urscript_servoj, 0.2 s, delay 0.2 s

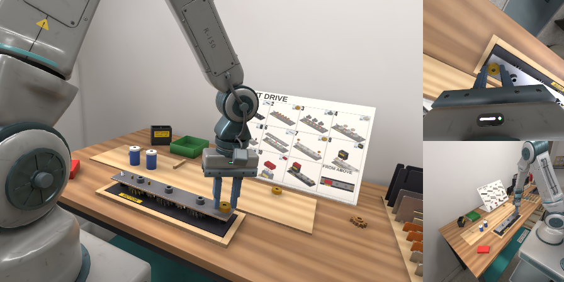R joints -9 24 -39 132 29 32 92, 392 -154 916, 0 -1 -100, -59 81 -1, 28. Torso joints 533. Base. Camera -69 -311 1220, 87 38 -32, 43 -90 9
servoj([-0.1594, 0.4247, -0.6758, 2.2983, 0.4992, 0.5570, 1.6114])
rq_move(190)
set_torso([0.533])
set_base([0.000, 0.000, 0.0000])

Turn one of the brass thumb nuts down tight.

servoj([-0.2246, 0.4466, -0.7553, 2.2991, 0.5637, 0.5784, 1.8669])
rq_move(155)
set_base([0.000, 0.000, -0.0002])
